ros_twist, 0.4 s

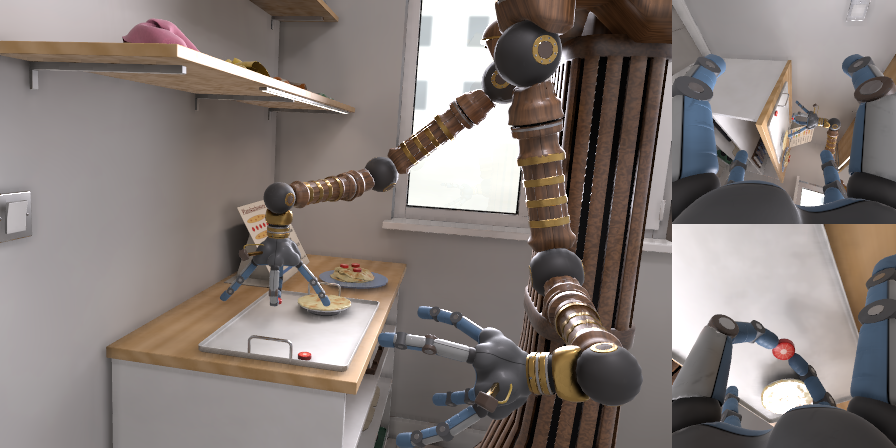R 641 63 69, 0 0 -100, 21 -98 0, 28, tips 0 -24 163, 137 0 165, 0 24 162, -135 0 166. L 239 561 142, 92 -31 -25, 39 62 67, 195, tips 0 110 179, 110 0 179, 0 -110 179, -110 0 179. Base. Camera 213 1417 512, 20 -97 -16, -98 -21 5

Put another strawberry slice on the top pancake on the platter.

right_twist: {linear: {x: -0.007, y: -0.012, z: 0.013}, angular: {x: 0.00, y: 0.00, z: 0.09}}
right_gripper: {position: 0.026}
right_thumb: {thumb_x: 0.000, thumb_y: 0.000, thumb_z: 0.000}
right_index: {index_x: 0.000, index_y: 0.000, index_z: 0.000}
right_middle: {middle_x: 0.000, middle_y: 0.000, middle_z: 0.000}
right_ring: {ring_x: 0.000, ring_y: 0.000, ring_z: 0.000}
left_twist: {linear: {x: 0.000, y: 0.000, z: 0.000}, angular: {x: 0.00, y: 0.00, z: 0.00}}
left_gripper: {position: 0.195}
left_thumb: {thumb_x: 0.000, thumb_y: 0.000, thumb_z: 0.000}
left_index: {index_x: 0.000, index_y: 0.000, index_z: 0.000}
left_middle: {middle_x: 0.000, middle_y: 0.000, middle_z: 0.000}
left_ring: {ring_x: 0.000, ring_y: 0.000, ring_z: 0.000}
cmd_vel: {linear: {x: 0.000, y: 0.000}, angular: {z: 0.000}}
